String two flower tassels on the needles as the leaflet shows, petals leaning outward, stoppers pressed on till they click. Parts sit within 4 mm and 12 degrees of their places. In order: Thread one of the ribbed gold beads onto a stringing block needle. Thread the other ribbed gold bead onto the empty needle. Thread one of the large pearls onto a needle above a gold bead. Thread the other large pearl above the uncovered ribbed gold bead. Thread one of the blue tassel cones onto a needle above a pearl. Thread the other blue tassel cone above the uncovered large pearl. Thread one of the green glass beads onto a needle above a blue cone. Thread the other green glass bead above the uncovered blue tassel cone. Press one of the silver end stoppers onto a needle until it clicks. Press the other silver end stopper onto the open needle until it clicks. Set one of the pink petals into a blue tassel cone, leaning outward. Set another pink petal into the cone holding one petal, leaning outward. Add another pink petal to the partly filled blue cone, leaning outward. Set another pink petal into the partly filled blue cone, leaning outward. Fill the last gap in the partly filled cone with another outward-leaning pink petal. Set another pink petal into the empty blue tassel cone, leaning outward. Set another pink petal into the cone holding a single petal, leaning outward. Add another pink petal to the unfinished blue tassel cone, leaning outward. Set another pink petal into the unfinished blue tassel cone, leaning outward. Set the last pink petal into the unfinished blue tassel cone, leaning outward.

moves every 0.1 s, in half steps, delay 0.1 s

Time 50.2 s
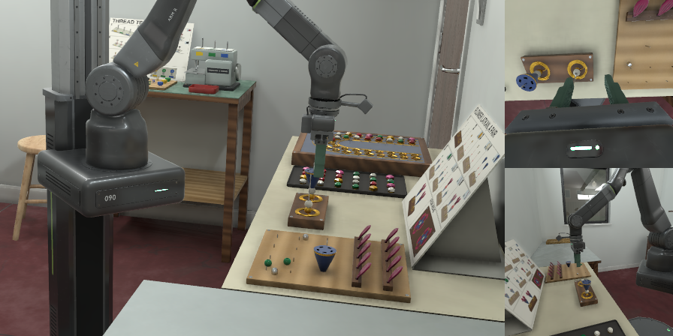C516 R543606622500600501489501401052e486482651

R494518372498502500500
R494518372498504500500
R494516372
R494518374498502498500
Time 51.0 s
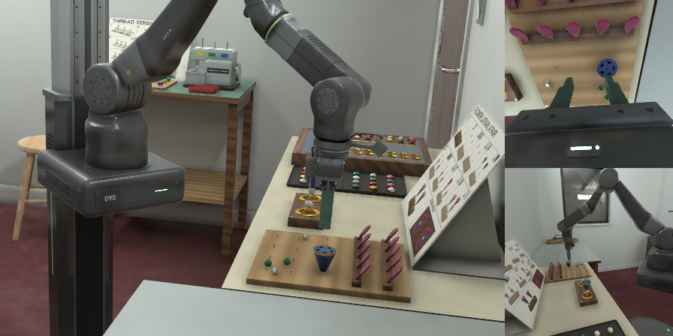C516 R541615571500600501485501401052e492498624

R496528480
R498514496
hold
hold
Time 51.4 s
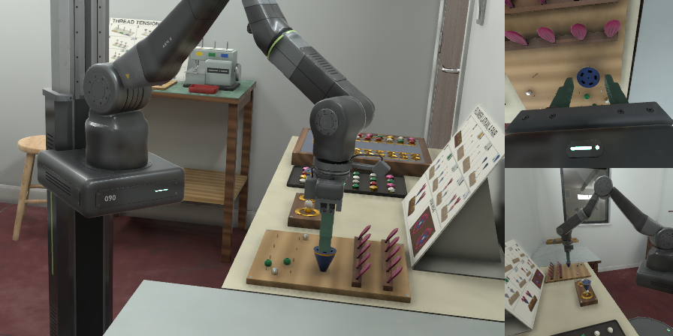C516 R541621564500600500485500401052e495503618

hold
hold
R498514502
R498528502
R498528502
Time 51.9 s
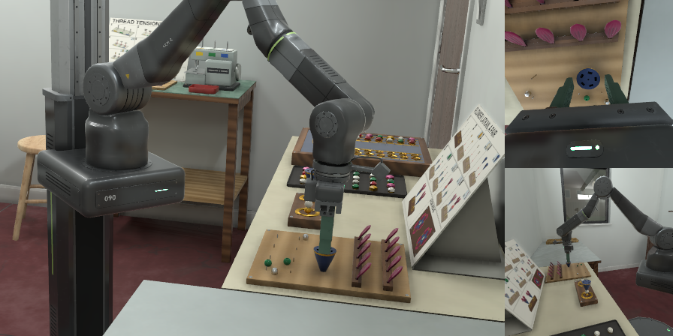C516 R541623564500600500485500401052e495504618

R498520502
R498510502
hold
hold
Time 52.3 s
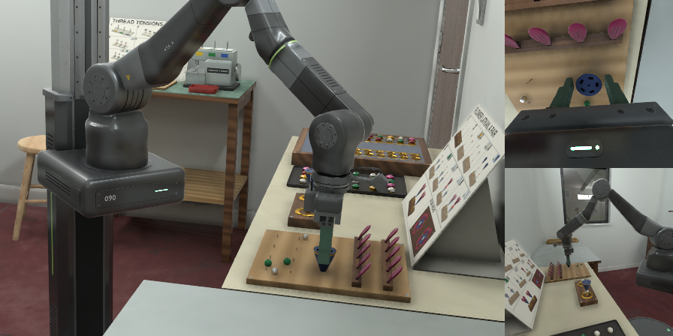C516 R541627564500600500485500401052e497506617

R498498500500502500482
hold
hold
hold
hold
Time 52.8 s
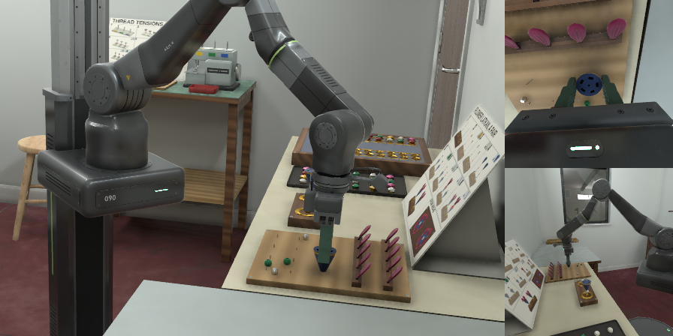C516 R541627564500600500484500401040e497506617

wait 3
R498478502
R499456506
R498432526
R497422556
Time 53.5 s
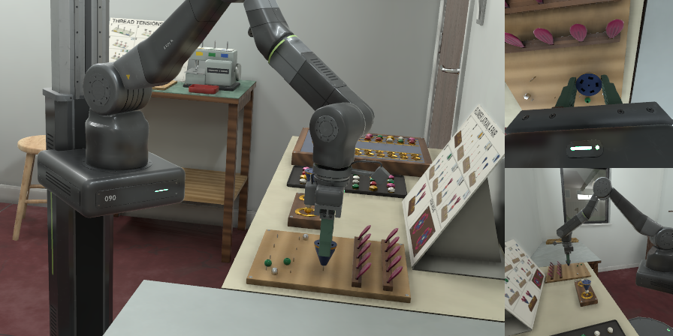C516 R541622564500600500484500401040e495504618

R496430589
R496450613
R497462625500498500500
R496464627
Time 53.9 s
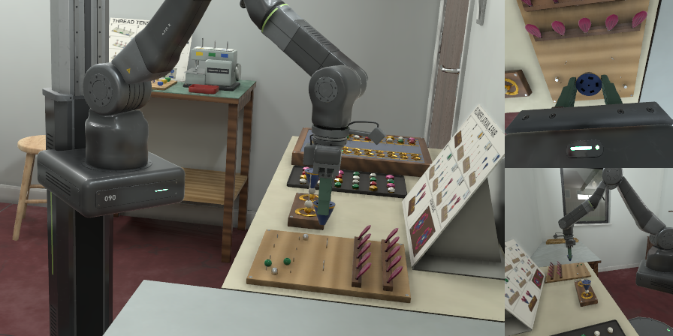C516 R541607586500600500484500401040e488487636

R493466625
R493466625
R496466627
R495470625
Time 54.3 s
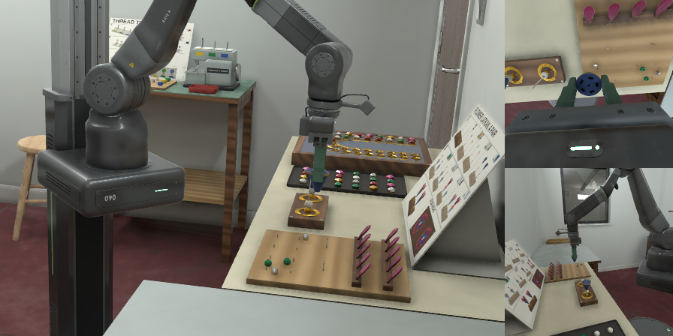C516 R540600614500600499485499401040e480478652

R496484613
R497498595
R497514558
R498522524
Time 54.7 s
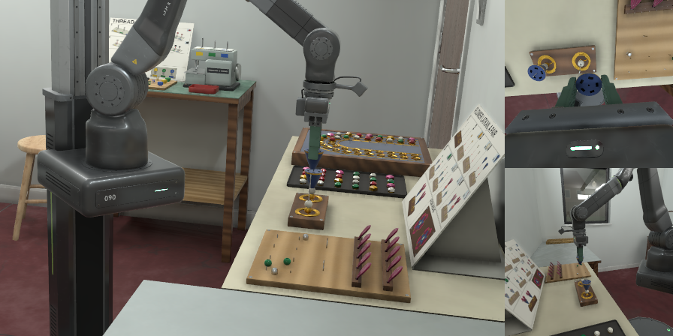C516 R540598637500600499485499401040e477476662

R498516504
R498504500
hold
hold
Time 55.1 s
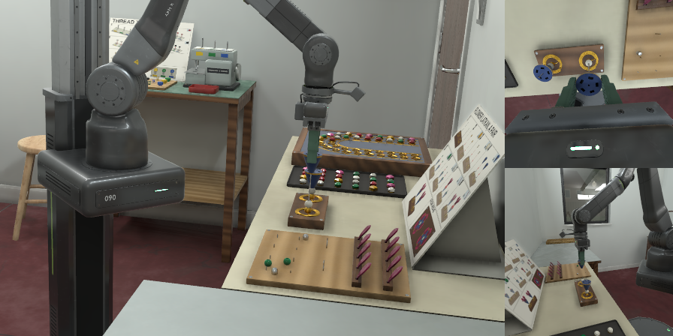C516 R540600638500600500485500401040e478476662

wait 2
R498502500
R498506500
R498508498
R498508498
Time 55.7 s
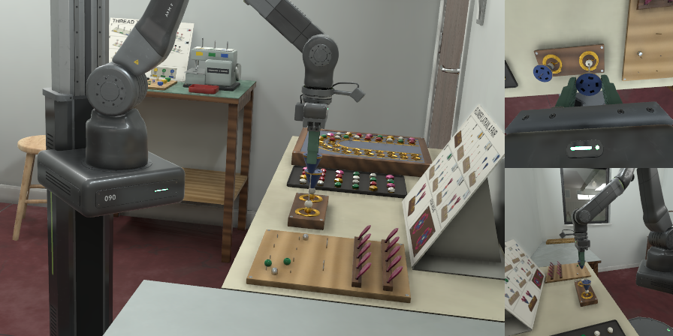C516 R540601638500600500485500401040e479477662

R498510500
R498510500
hold
hold
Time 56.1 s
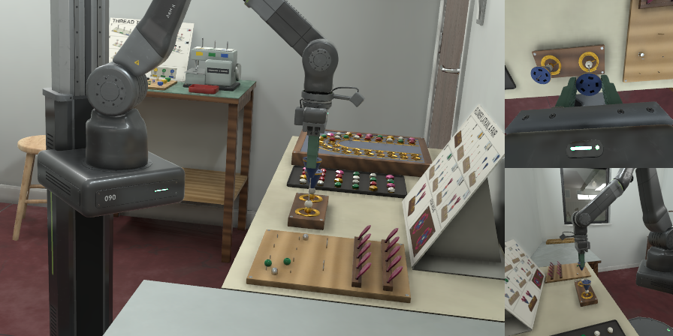C516 R540604638500600500485500401040e481478662

hold
R498516500
R498534500
R498548500
R498550500
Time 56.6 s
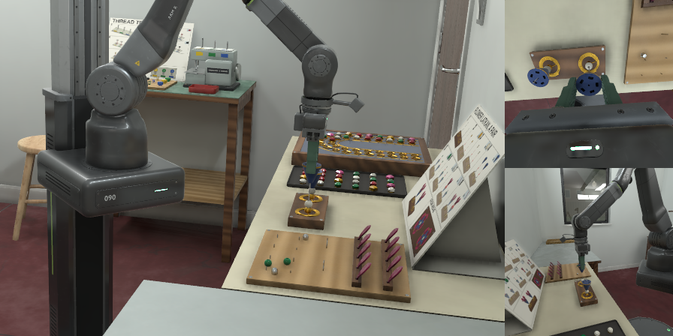C516 R540608638500600500485500401040e483479661

R498540500
R498524500500500500512
R498510500
hold
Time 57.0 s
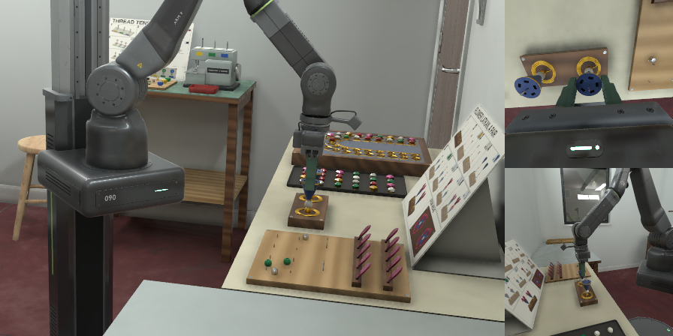C516 R540617638500600500485500401040e490483661

hold
hold
hold
hold
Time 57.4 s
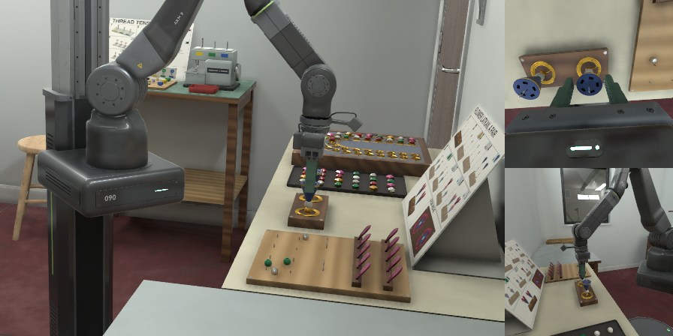C516 R540617638500600500485500401052e490483661

hold
R498480500
R498458496
R492442483
R488442461500498500470
